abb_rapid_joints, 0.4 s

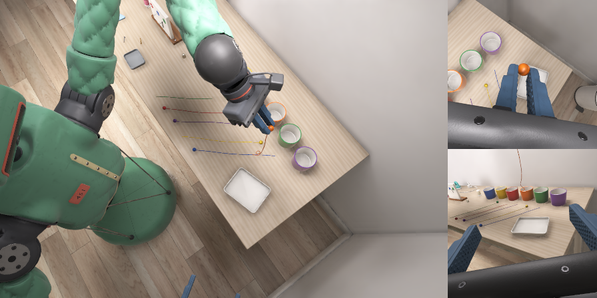R joints 41 52 -23 123 127 -52 138, 636 -154 1024, 5 100 -7, 100 -4 4, 110. L joints -8 134 35 122 113 -54 -136, 642 241 1193, 59 -12 -80, -22 -98 -1, 12. Torso joints 458. Camera 628 -24 1781, -10 29 -95, 95 31 -1
T_ROB_R: MoveAbsJ [41.2,51.7,-23.4,123.0,126.6,-52.0,138.3], vmax, fine, tool0;
T_ROB_R: g_MoveTo 110.0;
T_ROB_L: MoveAbsJ [-7.6,134.4,35.4,122.4,113.2,-54.4,-136.2], vmax, fine, tool0;
T_ROB_L: g_MoveTo 12.4;
Set_torso [457.6];

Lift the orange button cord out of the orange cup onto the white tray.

T_ROB_R: MoveAbsJ [41.3,51.7,-23.4,123.0,126.6,-51.9,138.3], vmax, fine, tool0;
T_ROB_L: MoveAbsJ [-14.2,135.7,42.1,124.8,110.7,-50.9,-130.9], vmax, fine, tool0;
T_ROB_L: g_MoveTo 0.0;
